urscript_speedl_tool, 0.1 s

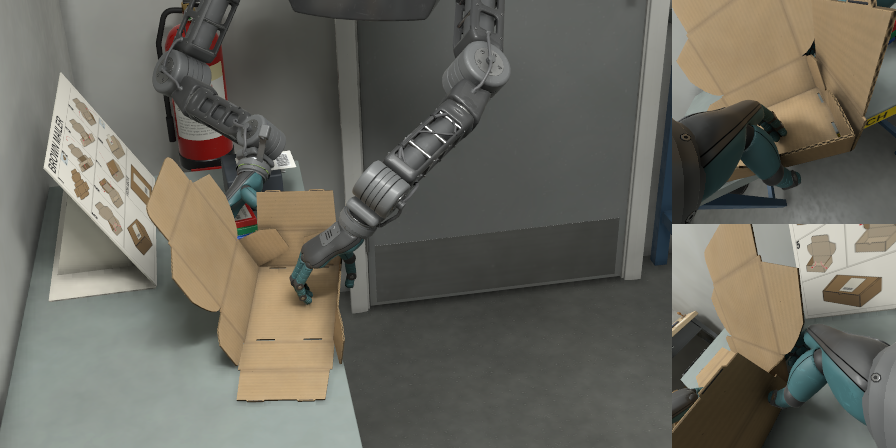R -205 1020 1690, 42 50 -76, -91 21 -36, 52, tips 16 15 125, 21 82 125, 4 82 125, -12 82 122. L -72 1058 1584, 3 99 11, 98 -5 17, 60, tips 15 -8 124, 21 -85 125, 5 -82 124, -12 -86 122. Base. Camera 1897, -3 51 86, 100 5 0

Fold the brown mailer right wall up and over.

speedl(in_tool([0.012, -0.076, 0.037, -0.25, 0.07, 0.01]), a=5) # right
rq_move(112) # right
set_thumb([-0.008, -0.010, -0.003]) # right
set_index([0.000, 0.000, 0.000]) # right
set_middle([0.000, 0.000, 0.000]) # right
set_ring([0.000, 0.000, 0.000]) # right
speedl(in_tool([0.004, -0.005, 0.004, -0.57, -0.12, -0.05]), a=5) # left
rq_move(106) # left
set_thumb([0.000, 0.000, 0.000]) # left
set_index([0.000, 0.000, 0.000]) # left
set_middle([0.000, 0.000, 0.000]) # left
set_ring([0.000, 0.000, 0.000]) # left
set_base([0.000, 0.000, 0.00])
